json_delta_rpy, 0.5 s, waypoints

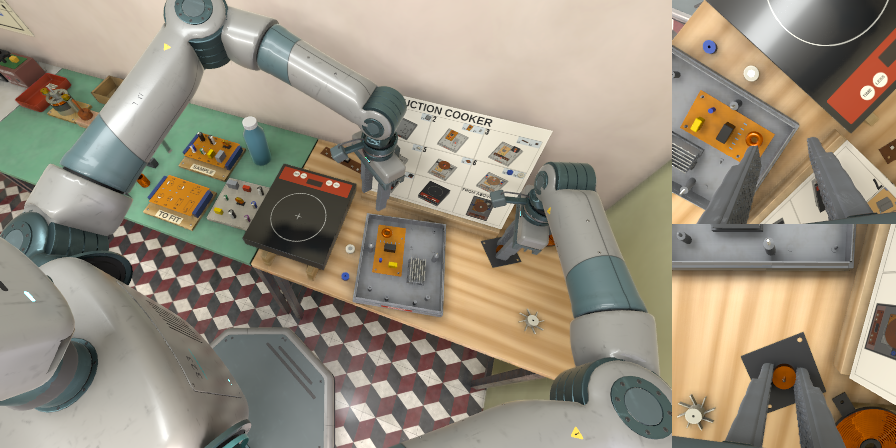R 731 -255 91, 0 -1 -100, 90 44 0, 23. L 606 43 142, 1 -1 -100, 26 97 0, 51. Base. Camera 236 -230 828, 32 36 -87, 71 -71 -3

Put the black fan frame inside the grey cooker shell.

{"right": {"position": {"x": -46.2, "y": 106.5, "z": -2.3}, "rotation": {"roll": 0.4, "pitch": 0.1, "yaw": 44.5}, "grip": 0.13}, "left": {"position": {"x": 46.5, "y": 142.6, "z": 0.2}, "rotation": {"roll": -0.3, "pitch": -2.5, "yaw": 24.1}, "grip": 0.36}, "base": {"forward": 0.1, "left": -0.1, "turn_left": 0.0}}
